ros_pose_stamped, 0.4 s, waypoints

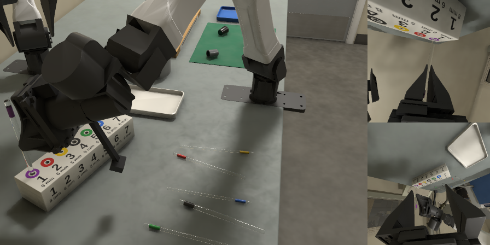R 240 -163 190, 36 41 -84, -77 64 -1, 75. L 461 -54 116, 8 -93 -36, 100 9 0, 7. Camera 823 287 491, -77 -19 -61, -23 97 0
right_pose: {position: {x: 0.2400, y: -0.1626, z: 0.1903}, orientation: {x: -0.408, y: 0.868, z: 0.114, w: 0.260}}
right_gripper: {position: 0.0750}
left_pose: {position: {x: 0.4614, y: -0.0536, z: 0.1156}, orientation: {x: 0.559, y: 0.607, z: -0.381, w: 0.418}}
left_gripper: {position: 0.0067}

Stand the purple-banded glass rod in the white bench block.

right_pose: {position: {x: 0.2399, y: -0.1619, z: 0.1908}, orientation: {x: -0.409, y: 0.867, z: 0.114, w: 0.260}}
left_pose: {position: {x: 0.4611, y: -0.0538, z: 0.1114}, orientation: {x: 0.559, y: 0.607, z: -0.381, w: 0.418}}
left_gripper: {position: 0.0000}
